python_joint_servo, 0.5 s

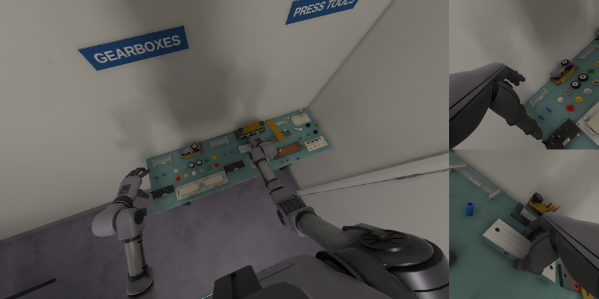R joints 7 4 65 4 -35 0, 503 -309 16, 0 0 -100, 100 -3 0, 44, tips 15 18 125, 23 77 125, 5 77 126, -13 77 122, -33 71 109. L joints -14 14 123 22 -59 -7, 436 276 231, 21 -9 -97, -94 24 -23, 96, tips 15 12 123, 26 -105 124, 5 -106 125, -16 -106 122, -40 -102 103. Torso joints 646. Base. Camera 212 -19 933, 34 -13 -93, -35 -94 0
right.servo_j([0.128, 0.070, 1.138, 0.068, -0.616, 0.004])
right.gripper.move(0.044)
right.move_thumb(0.015, 0.018, 0.125)
right.move_index(0.023, 0.077, 0.125)
right.move_middle(0.005, 0.077, 0.126)
right.move_ring(-0.013, 0.077, 0.122)
right.move_little(-0.033, 0.071, 0.109)
left.servo_j([-0.246, 0.248, 2.150, 0.383, -1.021, -0.117])
left.gripper.move(0.096)
left.move_thumb(0.015, 0.012, 0.123)
left.move_index(0.026, -0.105, 0.124)
left.move_middle(0.005, -0.106, 0.125)
left.move_ring(-0.016, -0.106, 0.122)
left.move_little(-0.040, -0.102, 0.103)
torso.move(0.646)
base.move(0.000, 0.000, 0.000)

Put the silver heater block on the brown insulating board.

right.servo_j([0.009, 0.222, 1.418, 0.232, -0.780, -0.014])
right.gripper.move(0.029)
right.move_thumb(0.018, 0.057, 0.111)
right.move_index(0.021, 0.054, 0.119)
right.move_middle(0.005, 0.064, 0.122)
right.move_ring(-0.013, 0.071, 0.121)
right.move_little(-0.033, 0.070, 0.109)
left.servo_j([-0.245, 0.246, 2.149, 0.382, -1.022, -0.118])
